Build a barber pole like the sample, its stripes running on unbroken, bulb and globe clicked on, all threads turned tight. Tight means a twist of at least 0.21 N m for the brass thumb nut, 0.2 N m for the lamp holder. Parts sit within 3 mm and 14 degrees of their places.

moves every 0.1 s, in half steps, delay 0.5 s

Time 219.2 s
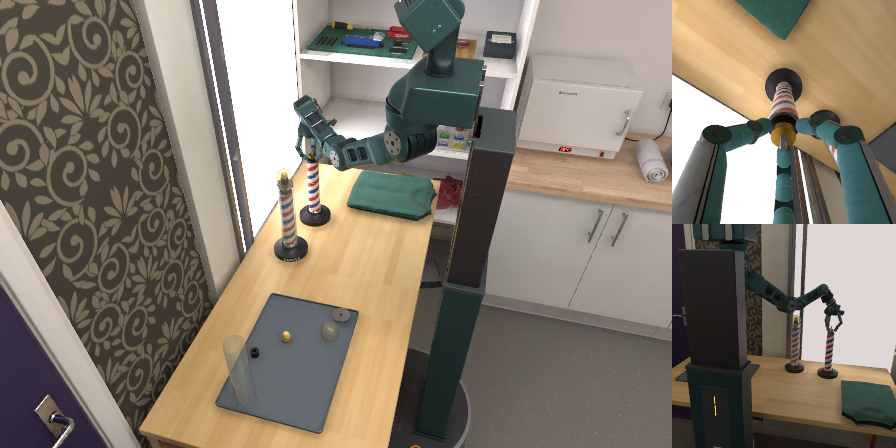C540 R473740642500600500494500400034t500474652i522513652m478513652e506697570

R502500498500568500500t500506497i493496496m508495496
R500498498500600498500t500508497i492495496m509495496
R500498498500610498500
R500498498500602500500t500509496i491495496m511494495
R500498498500588500500t500510496i490494495m512493494
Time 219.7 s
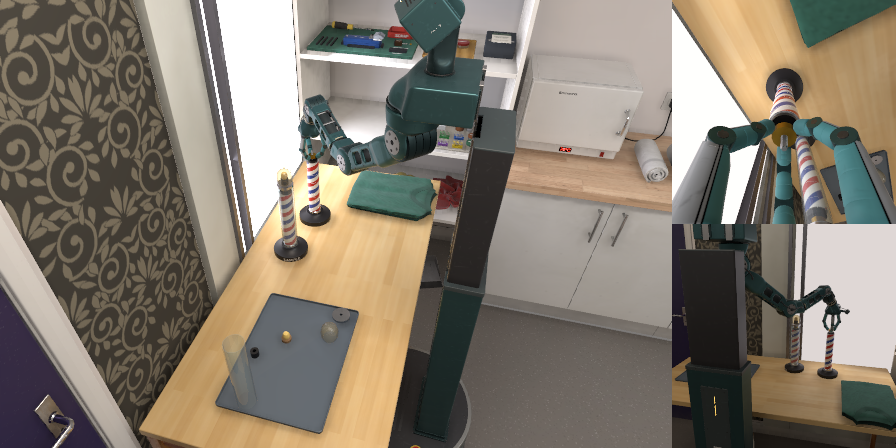C540 R473740643500600500533500406027t500478653i519511652m481511652e510700570

R500498500500576498500t500510495i489493494
R500498500500558498500t500506498i494496498m507496497
R500498500500532500500t500501500i499500500m501500500
R500498500500498500500t500499500i501500500m499500500
R500498498500464500500t500498500i501501500m499501500
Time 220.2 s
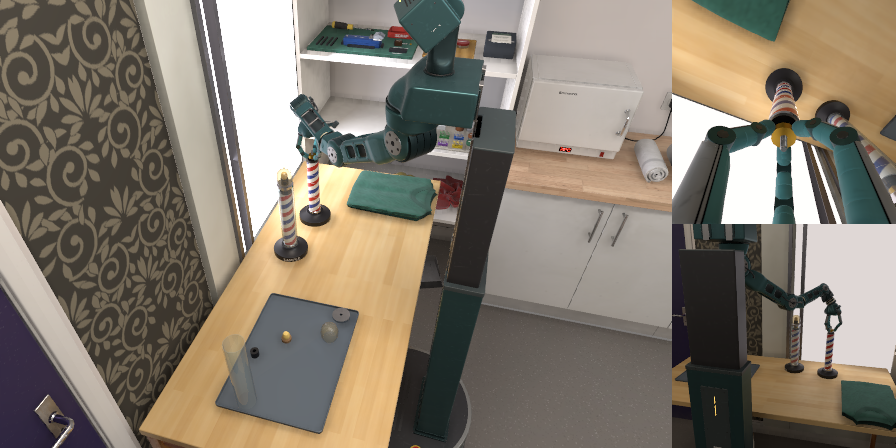C540 R473740643499600500455500411024t500479652i517510651m482510652e502692572

R500498498500440500500t500498500i501501500m498501500
R500500498500428500500t500498500i502501500
R500502500500412500500i501501499m499501499
R502502500500396500500t500499500i501501500m498501500
R502500500500388500500t500499500i502501500
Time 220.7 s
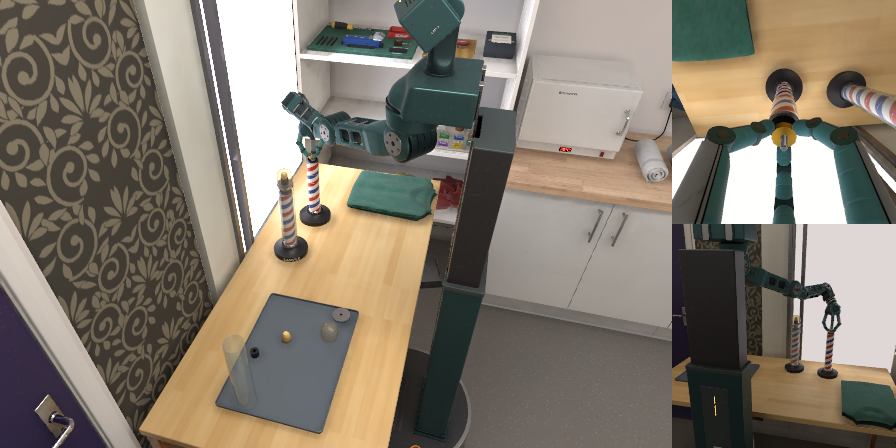C540 R473740643500600500424500435026t500478652i518511652m481511652e498678577

R502498500500398502500t500503500i500500501m502499501
R502500502500438502500t500504500i498499501
Rt500504500m504498500
R500502498500500500500t500501500i499499500m501500500
R500500498500514500500t500504498i496497498m506497497
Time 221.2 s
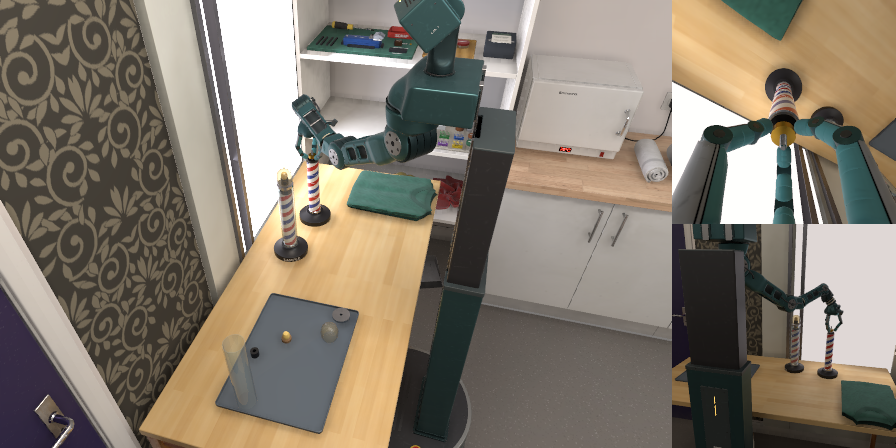C540 R473740642500600500486500401031t500475652i520512651m479512652e505696571

R500500498500552500500t500506497i493496496m509495495
R500500500500588500500t500505498i495497498m506496497
R500500500500606498500t500506498i495497498m507496497
R500498500500608498500t500507497i494496497m508495496
R500498500500594500500t500508497i492495497m510494496
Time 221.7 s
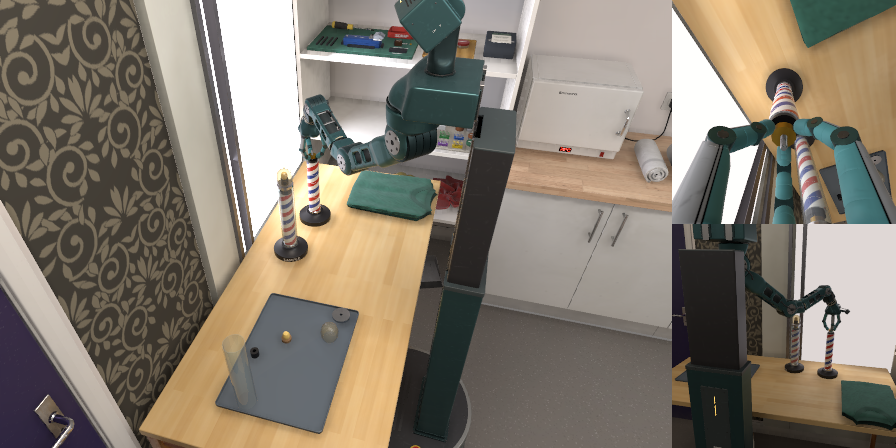C540 R473740643500600500533500406027t500479652i519511652m481511653e510700570

R500500500500580500500t500509496i491494496m511493495
R500498500500568500500t500507497i493495496m509495496
R502498500500542500500t500502499i498499499m503498499
R502498500500512500500t500499500i501500500m499500500
R500500500500476500500t500498500i501501500m499501500
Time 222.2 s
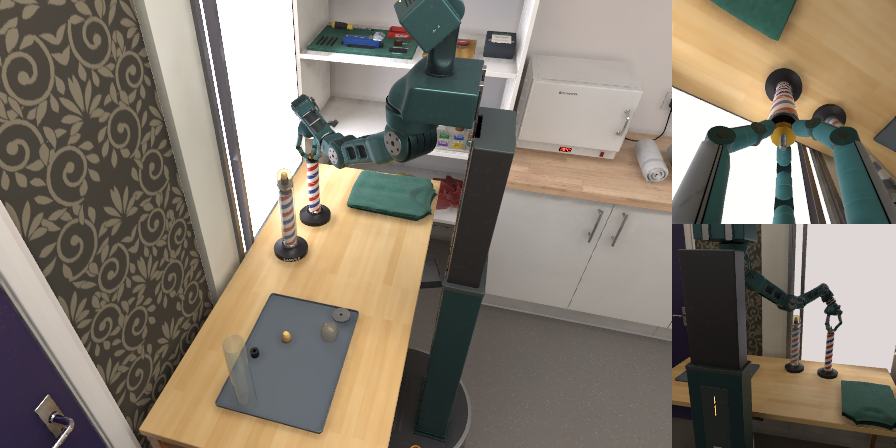C540 R473740642500600500461500408024t500479652i517510651m482510652e503692572

R502500500500448500500t500498500i502501500m498501500
R502500498500434500500t500498500
R500500500500418500500i501501500m498501500
R500500500500400500500t500498500m498501500
R502500500500392500500i502501500
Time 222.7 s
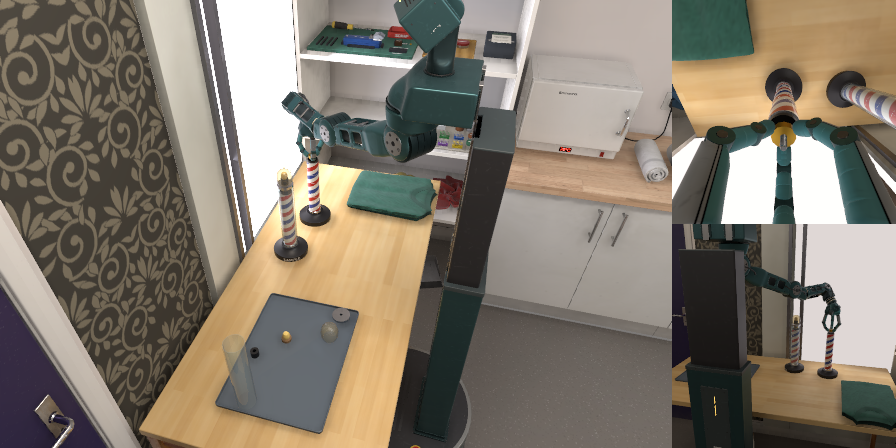C540 R473740643500600500423500436026t500479652i518510651m481511652e497678577

R502500500502390500500t500500501i501500501m500500501
R502500500502420502500t500504501i497498501m504498501
Rm504498500
Rt500502499i499499499m502499499
R498502500500502498500t500505497i495497497m506496496
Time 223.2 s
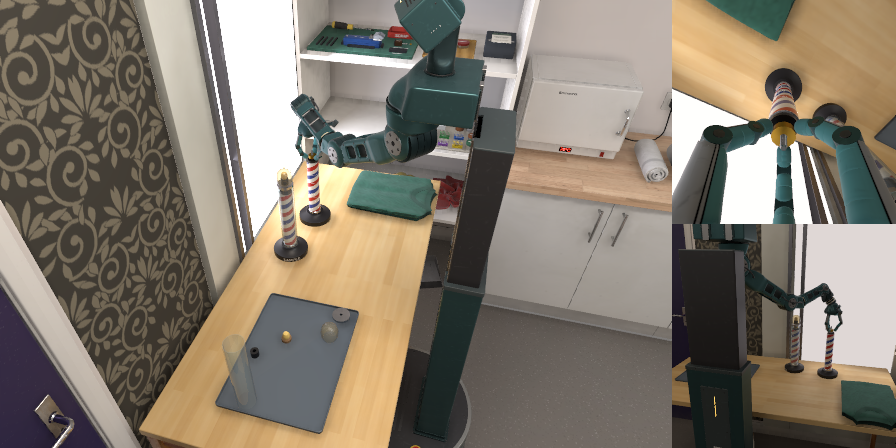C540 R473740642500600499478499402031t500476652i520512652m479512652e504695571

R500502498500534498500t500509496i491495495m511494495
R500500498498576500500t500508497i491495496
R500498498498604500500
R500498500500610500500t500509497i491495496m511494495
R498498500502600498500t500510496i489494495m513493494
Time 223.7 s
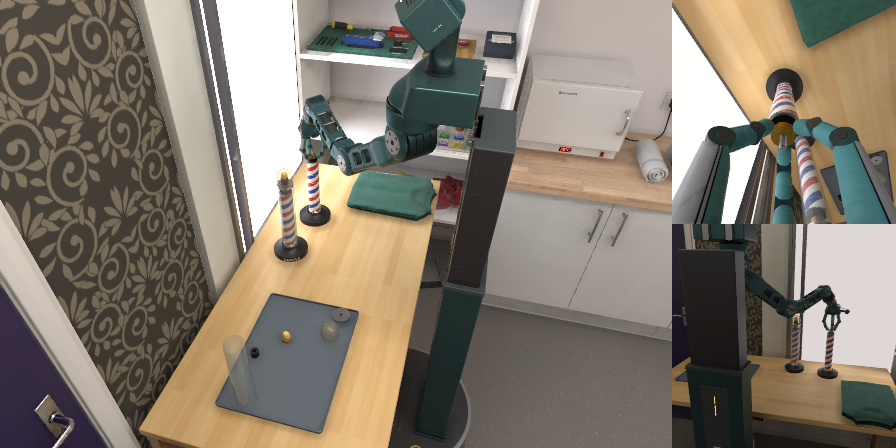C540 R474740643499600500533501406027t500477653i519511652m481511653e510700570

R500498500502584498500i488493494m514492493
R498498500500574500500m513492493
R500498500500554500500t500505498i495497497m506496497
R500498500500526500500t500499500i501500500m499500500
hold
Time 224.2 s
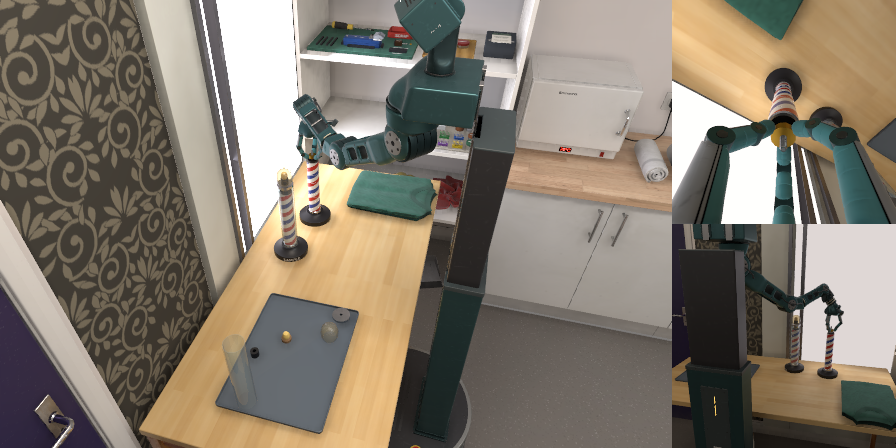C540 R474740643499600499468499405024t500479652i517510651m482510652e504694572

Rt500498500i501501500m499501500
R500500500500500500500t500498500i502501500m498501500
R500500500t500498500
Rm498501500
R500500500500482500500t500498500i502501500m498501500
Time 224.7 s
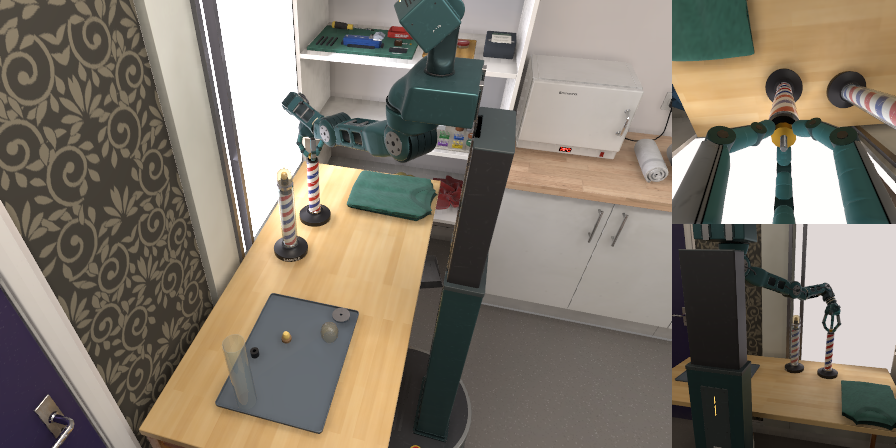C540 R473740642500600500422500437025t500479652i518510651m482511652e497678577

R500500498500456500500i502501501
R500502498500438500500i502501501
R502500498500426500500
R502500500500408500500
R502500500500394500500m499500500
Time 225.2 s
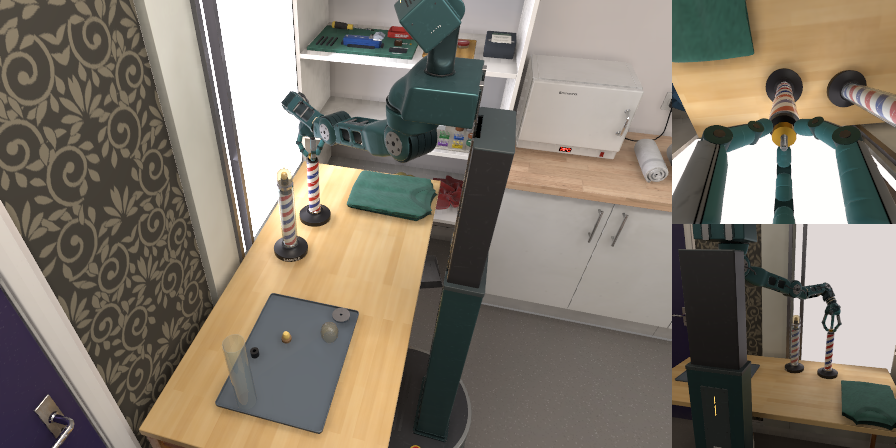C540 R474740643500600500422500437031t500476652i520512651m479512652e497677577

R502500500500388500500
R502500502502406500500t500504500i496498500m504498500
R500500502502448500500
Rt500504500i496498500m504498500
R500500498t500501500i498499499m502499499
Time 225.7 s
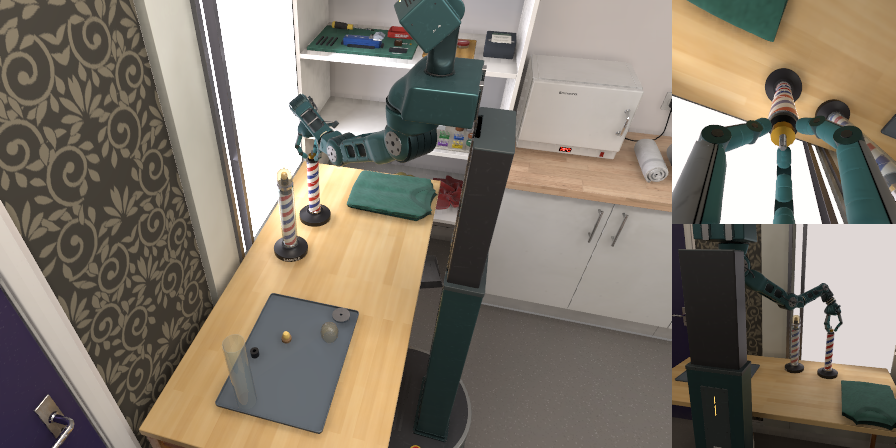C540 R473740642500600500470500404035t500474652i522513652m478513652e504694571

R500500498498520500500t500503498i494497497m506497497
R500502498498560500500t500507497i490494495m510494495
R500500500500594500500t500509496i489493494m512493494
R500500500500608500500t500510496
R500498500500606500500i489493494m512493494
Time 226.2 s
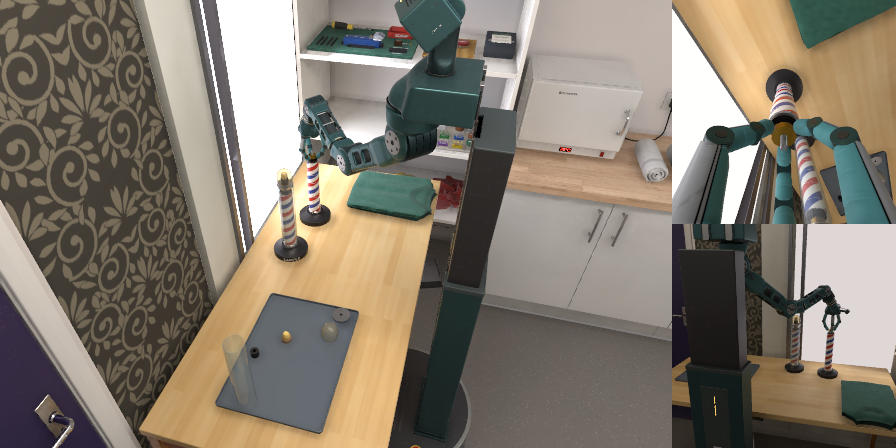C540 R473740643500600501533500406028t500478652i519511653m481511653e510700570

R500498500502590500500
R500498502502576498500
R500498502500564500500t500507497i492495496m508495496
R502498500500538500500t500502499i498499499m502498499
R502498500500508500500t500499500i501500500m499500500
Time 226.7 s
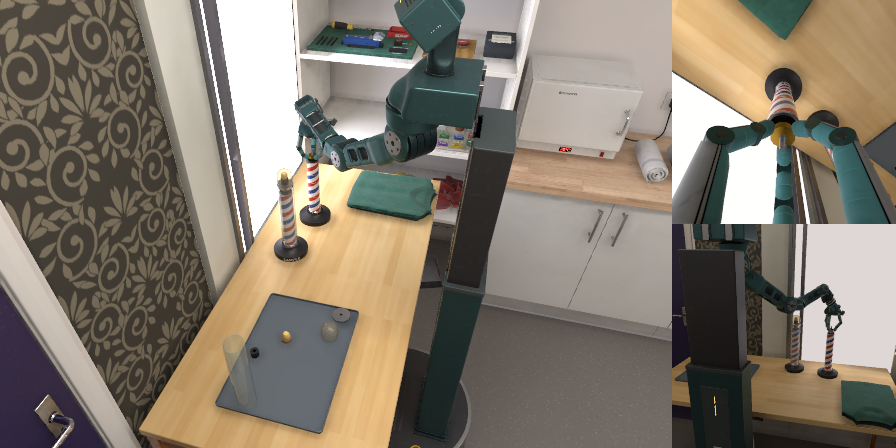C540 R473740642500600499476499403024t500479651i516509651m483510651e504695571

R500498500500472500500t500498500m499501500
R502500500500446500500t500498500i501501500m499501500
R502500498500432500500t500498500
R502500500500416500500t500499500m499501500
R500502500500400500500i501501500m499501500
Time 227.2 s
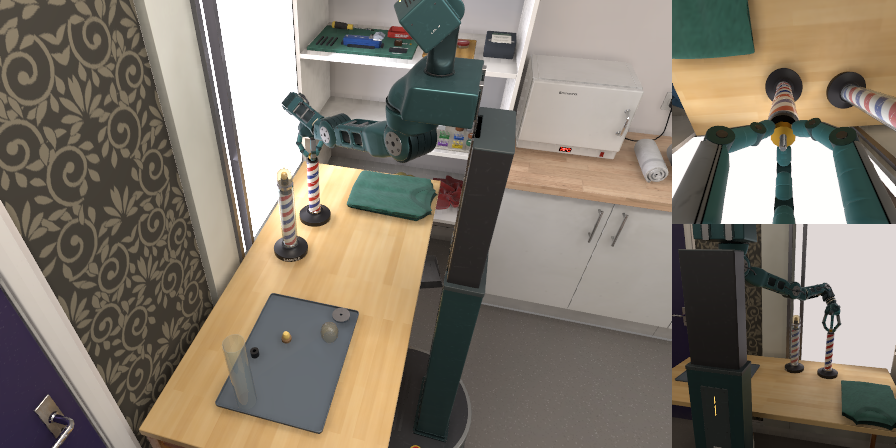C540 R473740642500600500423500436025t500479651i517510651m482510651e497678577

R500502500500390500500t500499500i502501500m498501500
R502500500500390500500t500500501i500500501m500500501
R502498500502426500500t500503501i498499501m503498501
Ri497498501
R500502500t500501500i499499500m501499500
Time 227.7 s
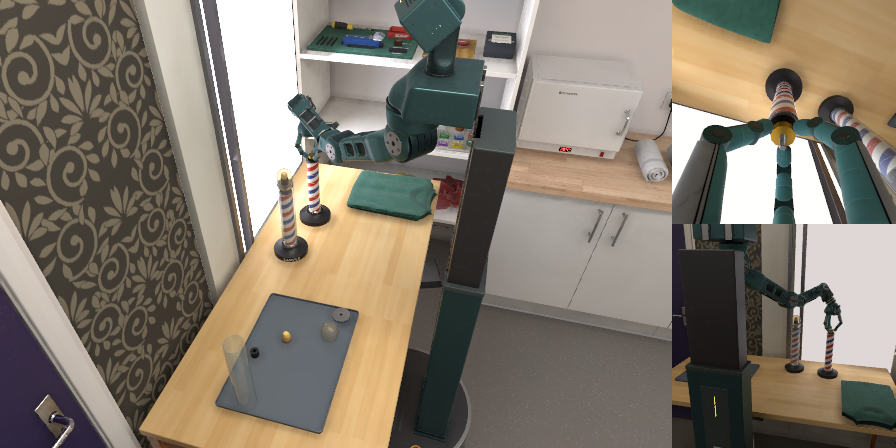C540 R473740642500600500462500408029t500476652i519511651m480511652e503693572

R500502500498504500500t500504498i495497497m505497497
R500502500498538500500t500509496i489494494m511494494
R500500498498580500500t500511495i486492493m514492493
R498498498500604500500
R498498500500610500500i488493494m513492493
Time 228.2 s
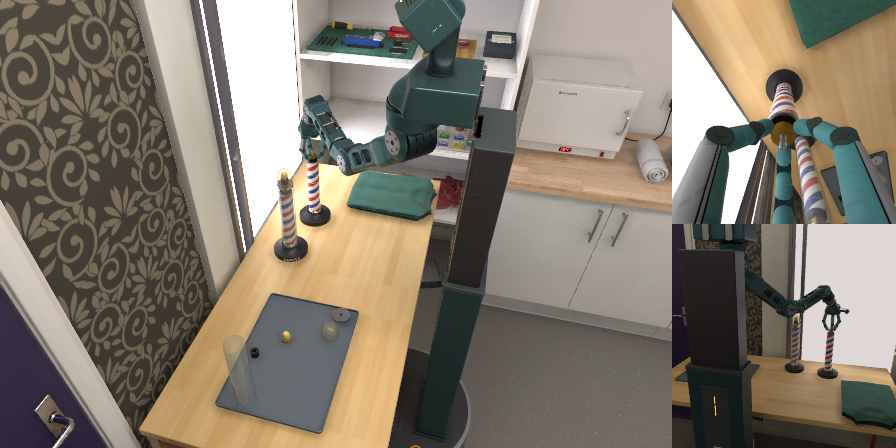C540 R474740642500600501533501406028t500477653i519511653m481511653e510701570

R498498500502598498500
R498498500502582498500
R498498500500572500500
R500498500500552500500t500504498i494497497m506496497
R500498500500524498500t500499500i500500501m500500501
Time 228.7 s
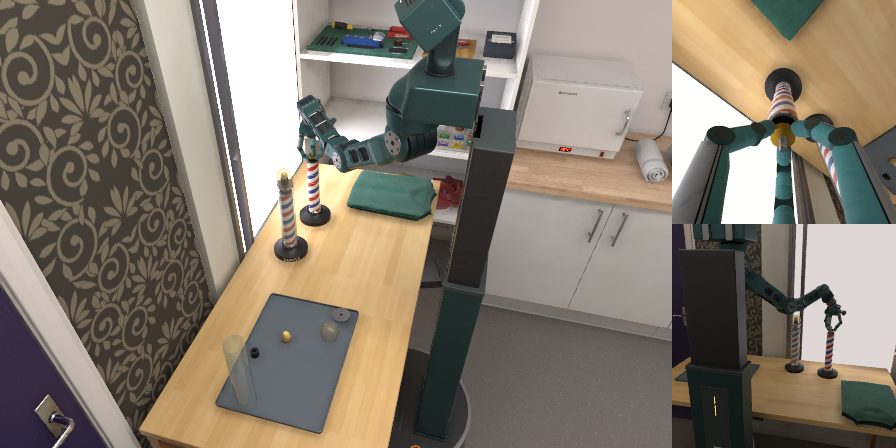C540 R474740642500600499486499401023t500479651i516509651m482510652e506697571

R500498500500490500500i501500500m499500500
R500498500500458500500t500499500i501501500m499501500
R500500500500438500500t500498500i501501499m498501499
R500500500500426500500
R502502498500408500500
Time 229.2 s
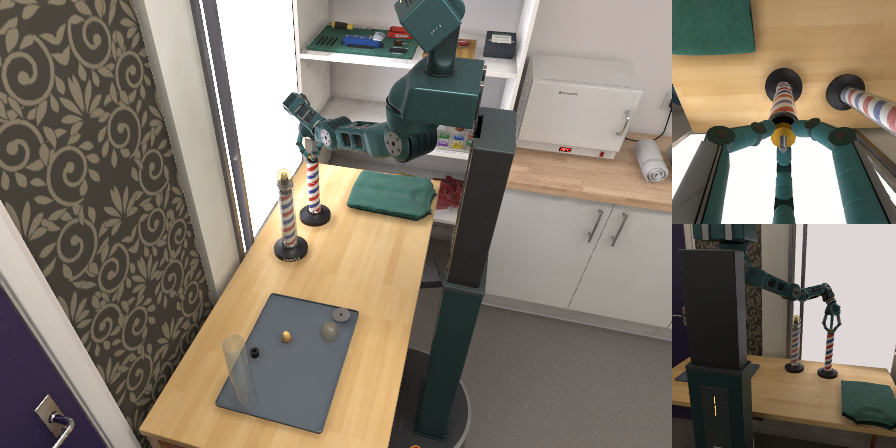C540 R473740642500600500424500435024t500479651i517510651m482510652e498680576

R502500498500394500500
R502500500500388500500
R502500502500404500500t500499501i498499501m502499501
R502500502502448500500
Rm503498501
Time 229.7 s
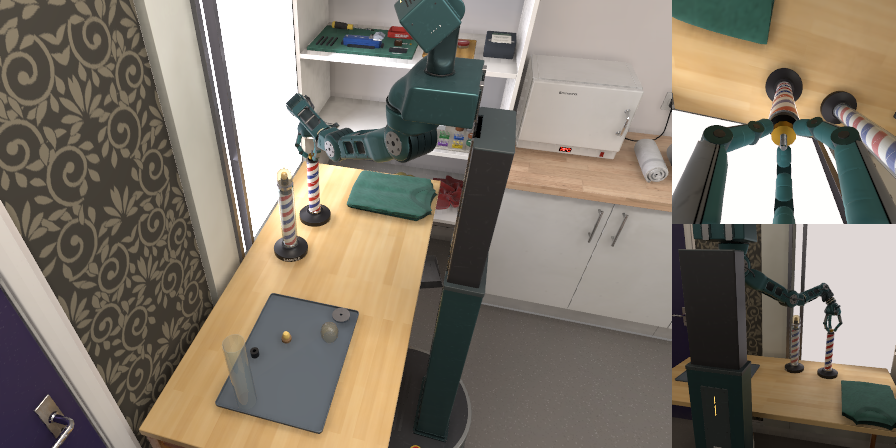C540 R473740642500600500453500412030t500476652i519511652m480512652e502691572

Rt500504498i497498498m503498498
R500502500498520500500t500509496i491495495m509495495
R500502500498560500500t500512495i486492492m514492492
R500500500500594500500
R498498500500608500500i488493494
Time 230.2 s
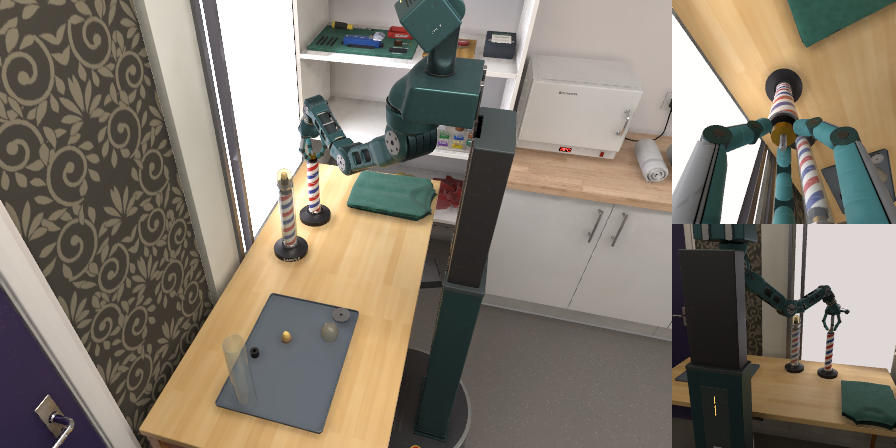C540 R474740643500600500533500405030t500475653i518511652m480511652e510700570

R498498500500604498500
R500498502500590498500m512493494
R500498502502576500500
R500498502502564500500t500506498i492495496m509495496
R502498502500540500500t500502499i497499499m503498499
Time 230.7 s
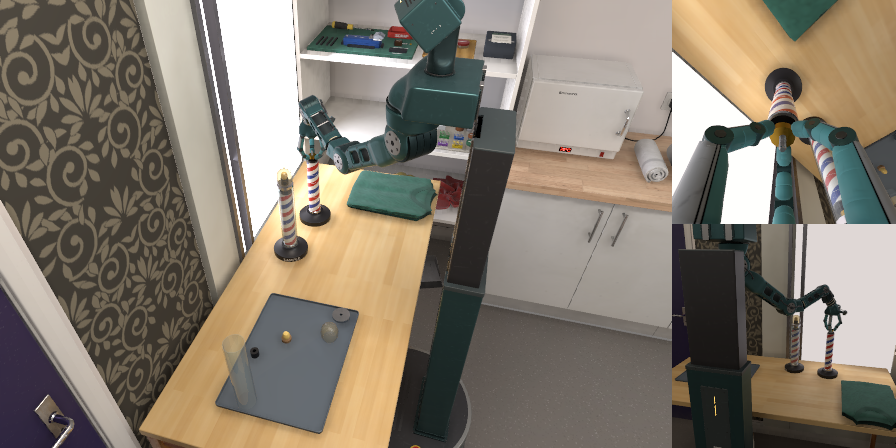C540 R474740642500600500496500400023t500479651i516509651m482510651e507698570

R502498500500508500500t500499500i501500500m499500500
R502498500500474500500t500498500
R502500500500446500500i501500500m499500500
R502500500500434500500
R502500500500420500500t500501500i500500499
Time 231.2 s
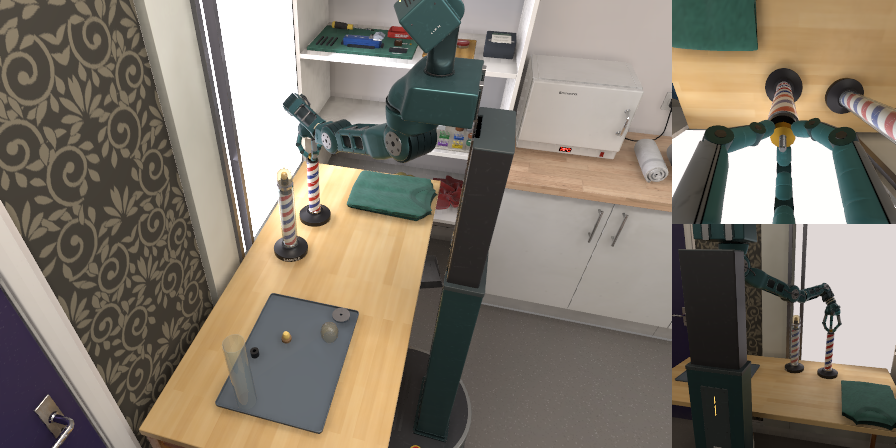C540 R473740642500600500426500432024t500479651i516509651m482510651e498681576

R500500500500402502500i499500499m500500499
R500502500500390500500
R500500500500390500500t500498502i502501502m498501501
R502500500500422500500t500502501
R502500500500466502500t500499500i501500500
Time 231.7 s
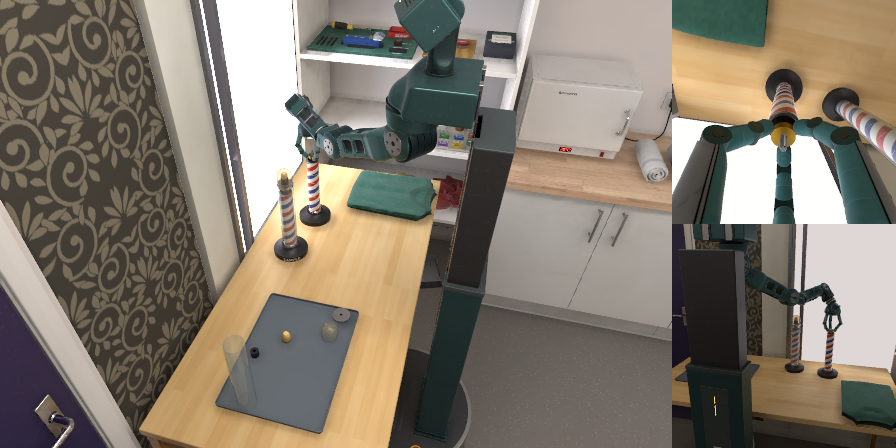C540 R474740642500600500446500416028t500477651i519511652m481511652e501689573

Rt500505498i492496497m507496498
R498500500500502500500t500510496i487492494m513492494
R500500500500534500500t500511496i486492494m514492493
R500500498500578500500t500507497i492495496m508495496
R498500498500604500500
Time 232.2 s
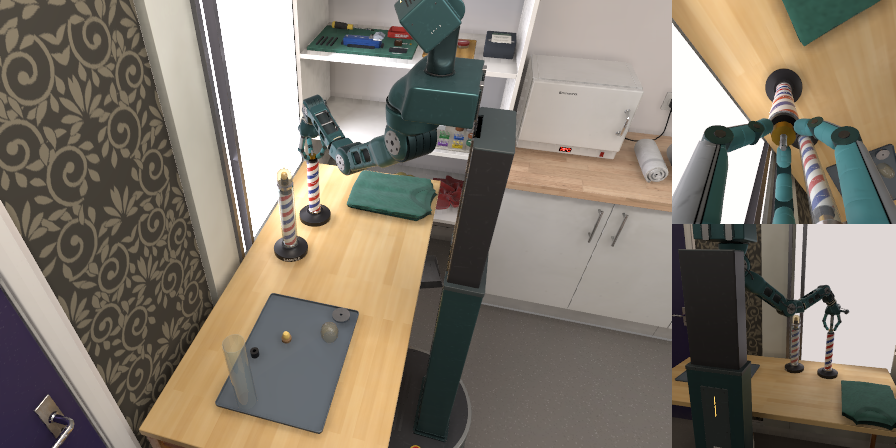C540 R474740643500600500530500405031t500477652i520512653m479512652e510700570

R498500500500610498500t500507497i491495496m509495496
R498500500500598498500t500509497i489494495m511494495
R498498500500582498500t500510496i488493494m512493494
R498498500500572500500
R500500500500556500500t500505498i494496497m506496497
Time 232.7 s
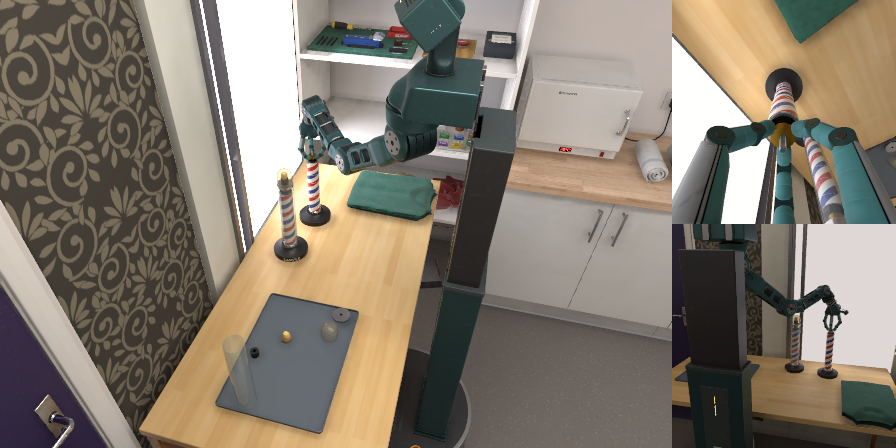C540 R474740642499600500507500400024t500479651i516509651m482510651e508699570

R500498500500528500500t500499500i500500501m500500501
R500498500500508498500i501500500m499500500
Rt500498500i501501500m499501500
Ri502501499m498501499
Rt500498500
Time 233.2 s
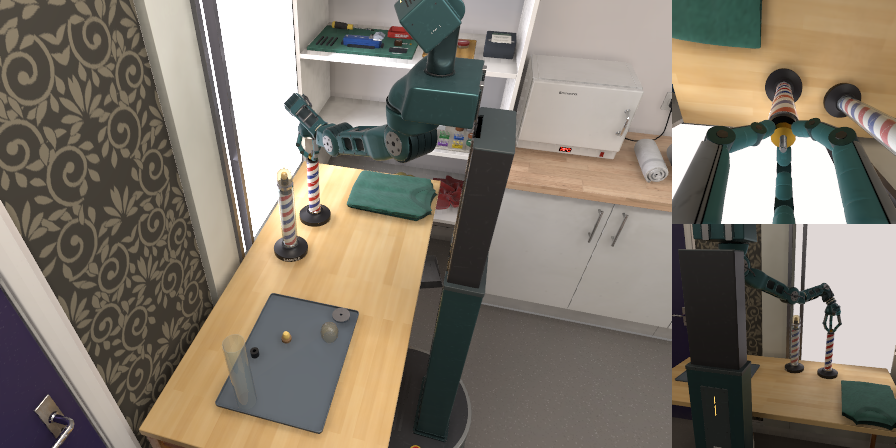C540 R473740642500600500431500428024t500479651i516510651m482510651e499683575

Rt500499500
R500500500500486500500i502501500
R500500500500460500500t500499500i502501501m499501501
R500502498500442500500i503501501
R500500498500430500500t500498501m498501501
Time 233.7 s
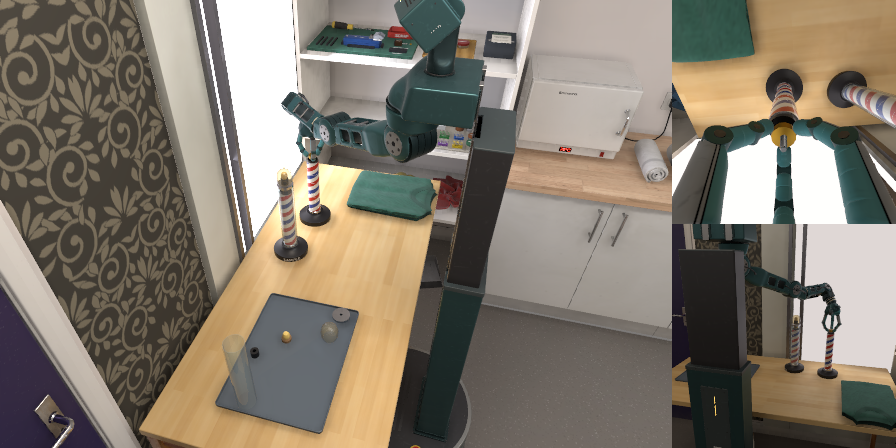C540 R474740642500600500422501437029t500477652i519511651m480512651e497677577

R502500500500414500500
R502500500498398500500
R502500500500390500500
R502500500502398502500t500504500i498499500m503498500
R502500500500438500500t500506499i497498500m504498500
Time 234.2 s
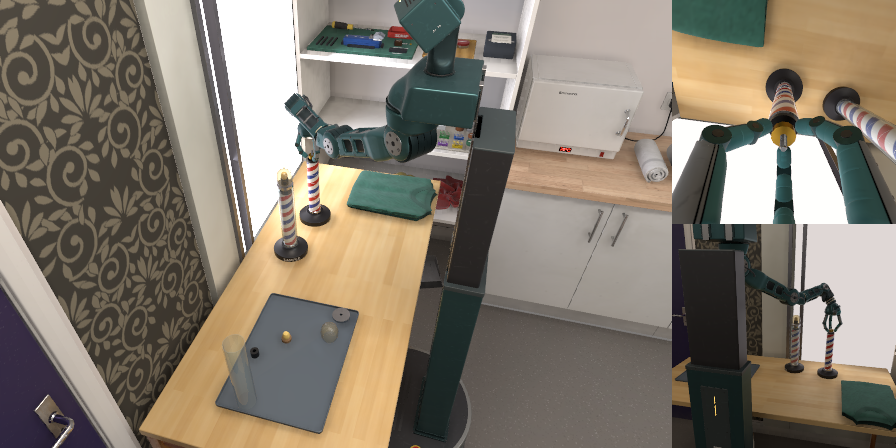C540 R473740642500600500445500416033t500475652i521512652m478513652e500687574

Rt500506500m504498500
Rt500503500i496498500m503498500
R500502500500512500500t500503499i497498499m504498498
R500502498500552500500t500506497i493496497m508495496
R500502498500590500500
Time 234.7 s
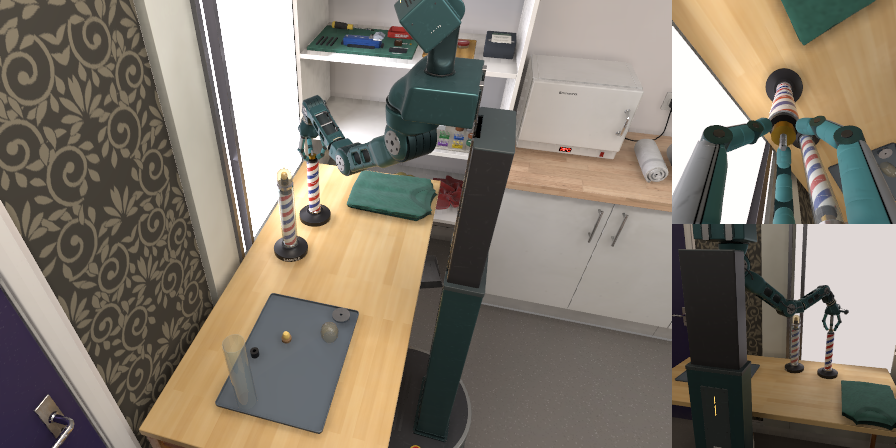C540 R474740642500600500530501404032t500476653i521512652m479512652e509700570

R500500500500608500500t500508496i493496496m509495495
R500500500500606500500t500509496i492495496m510494495
R500500500500592500500t500510495i491495495m511493494
R500498500500578500500t500511495i490494494m513492493
R500498500500568500500t500508496i492495496m510494495
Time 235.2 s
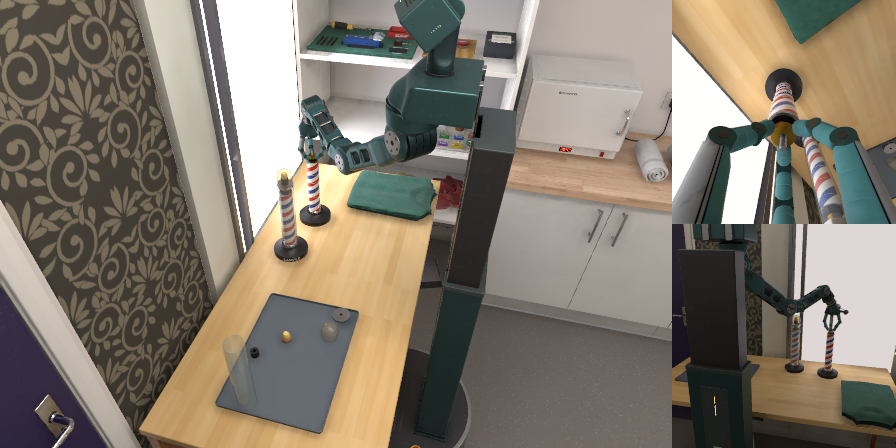C540 R473740642500600500509500400025t500479652i517510651m482510652e509700570

R500498500500544498500t500503499i497498499m504498499
Rt500499500i500500501m499500500
R500498500500480500500t500499500i501501500m499501500
R502500500500450500500t500498500i501501500m498501500
R502500498500436500500t500498500i502501499m498501500
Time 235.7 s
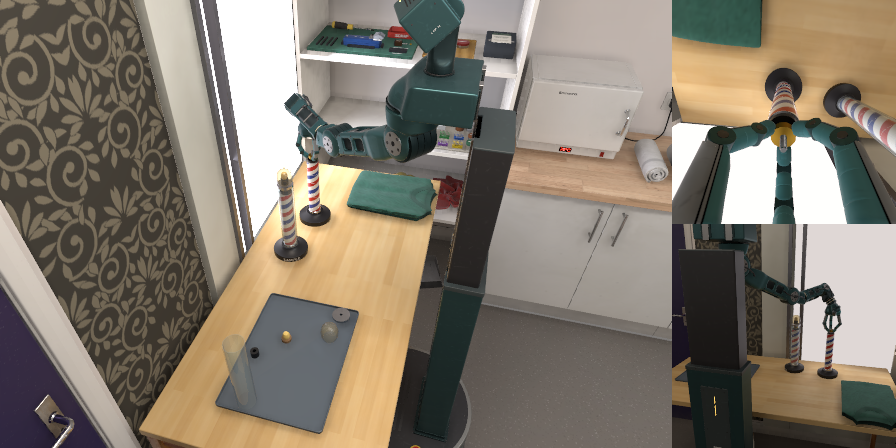C540 R473740642499600500432500427024t500480652i517510651m482510651e500686574

R500500500500424500500t500498500
R500502500500406502500t500498500
R502502500500392502500i501501501m499501500
R502500500500388500500t500499500i502501501
R502498500502412500500t500504500i498499501m503498500
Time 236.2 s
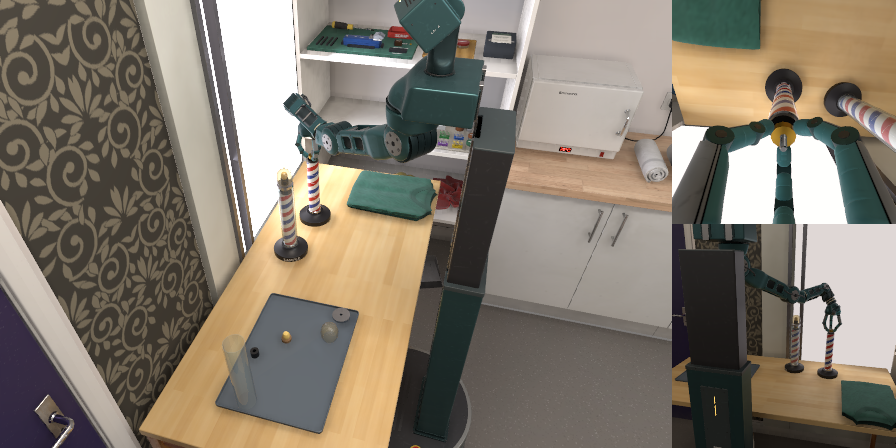C540 R473740642500600500439500421029t500477652i519511652m480511652e499684575

R502500502502456500500m503498501
R500502500500490500500i497498501
Ri498499499m502499499
R500500498500526500500t500504498i494497497m506496496
R500500498500568500500t500506498i493496496m508496496
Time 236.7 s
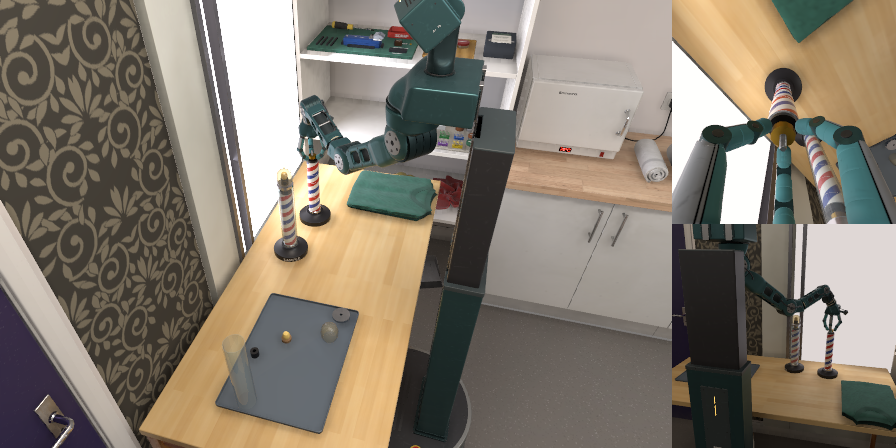C540 R473740642500600500523500403033t500475652i521512652m479512652e508699570

R500500498500600500500t500507497i492496496m508495496
R498500498500610500500t500507497m509495496
R498498500500602500500t500508496i491495496m510494495
R500498500500586500500t500509496i490494495m512493494
R498498500500574498500t500509496i489494495
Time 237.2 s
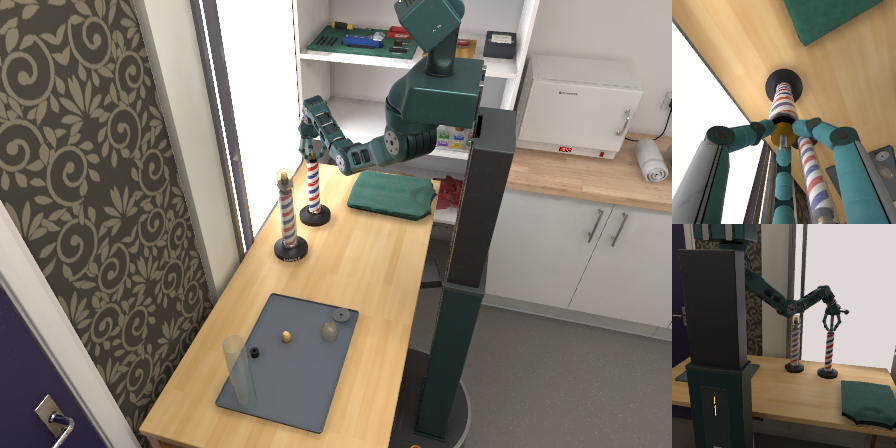C540 R474740643500600500520500402025t500478652i517510651m482510652e510700570

R498498500500560498500t500505498i493496497m507496497
R500498500500534500500t500501500i499499500m501499500
R500498500500502500500t500499500i501500500m499500500
R500498500500468500500t500499500i501501500m499501500
R500500500500444500500t500498499i502501499m498501499
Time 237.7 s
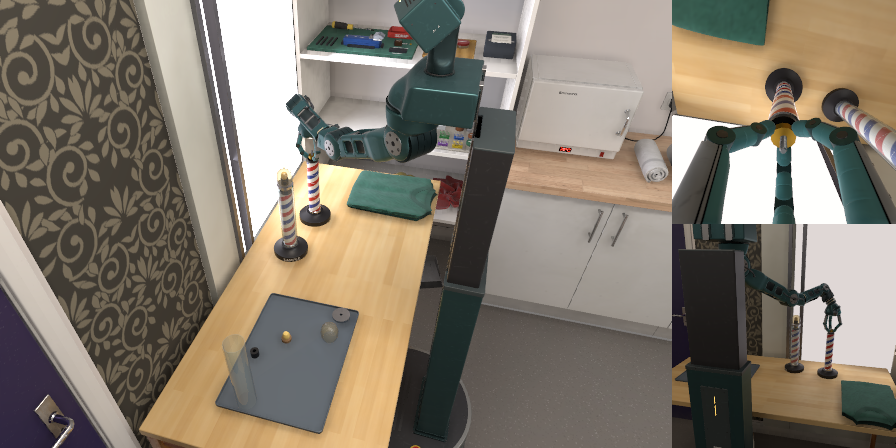C540 R474740642500600500437500422024t500480651i517510651m482510651e501688573

R500500498500432500500
R500500498500416500500m499501500
R502500500500398500500t500499500i501501500
R502500500500390500500t500499501i501501501m499501501
R502500500500394500500i501501502m500500501
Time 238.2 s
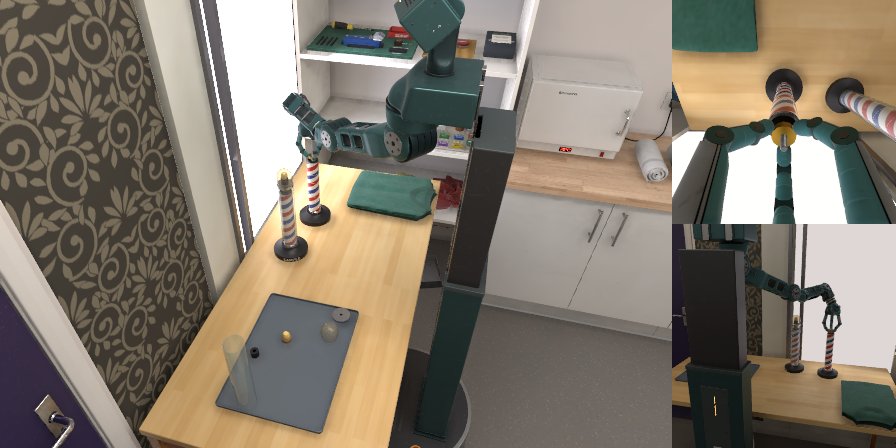C540 R473740643500600500433500426028t500477652i519511652m481511652e498682576

R502500502500430502500t500502501i499499501m503498501
R502500502t500503501i497498501
R500502500500496500500t500504500i496498500m503498500
R500502498500506500500t500501499i498499499m503498498
R500502498500542500500t500504497i494496496m508496496
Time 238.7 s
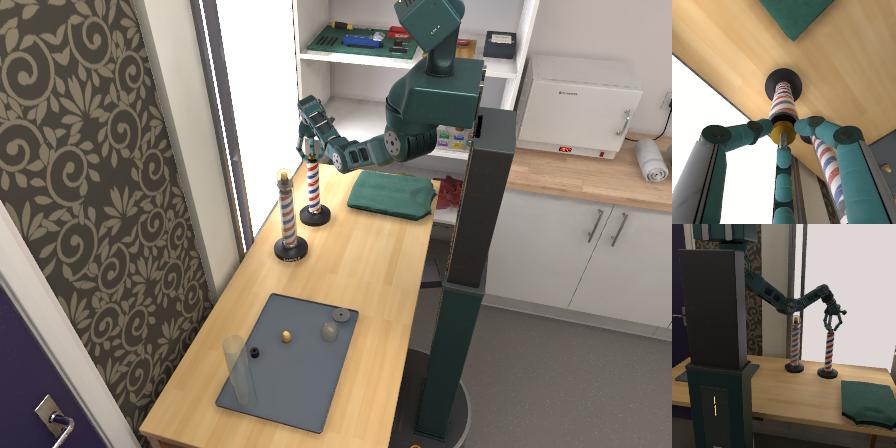C540 R473740642500600500512500401032t500475652i521512651m479512652e507698570

R500500498500584500500t500506497i491495495m510494495
R500500500500606498500i493496496m509495496
R500498502500608498500t500507497i493496497
R500498500500596500500t500508497i492495496m510494495
R502498500502580500500t500509496i490494495m512493494
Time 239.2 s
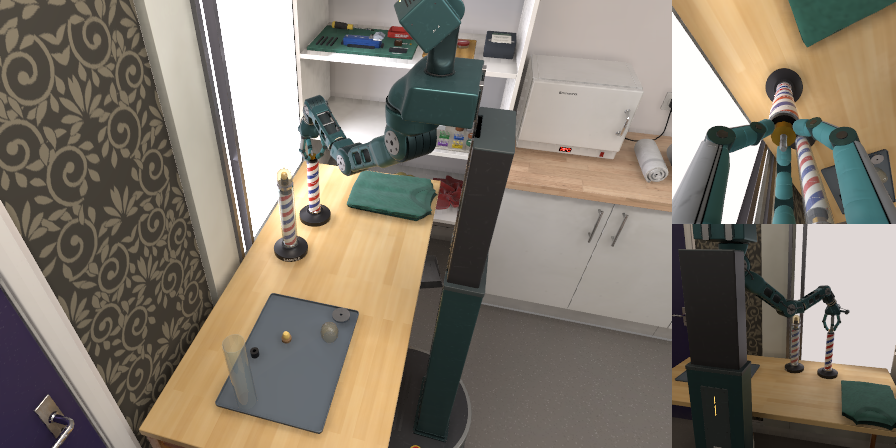C540 R473740642500600500528500404026t500478652i518510652m482511652e510700570

R502498502500570500500m511493494
R502498500500550500500t500504499i496497498m505497498
Rt500499500i501500500m499500500
R502498500500488500500t500498500
R502498500500456500500t500498500i501501500m499501500
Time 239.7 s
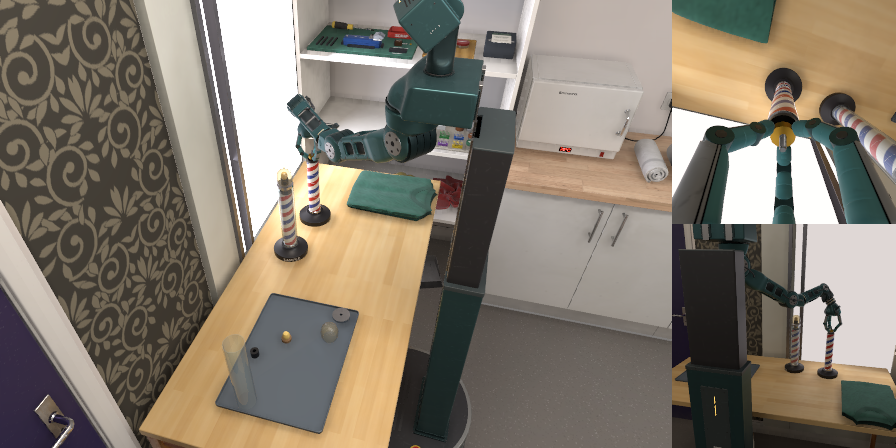C540 R473740642500600500444500417024t500479651i517510651m483510652e501690573

R502500498500438500500t500498500i501501500m499501500
R502500498500426500500t500499500
R500502500500408500500
R500502500500394500500i502501500m498501500
R500500500500390500500t500499500
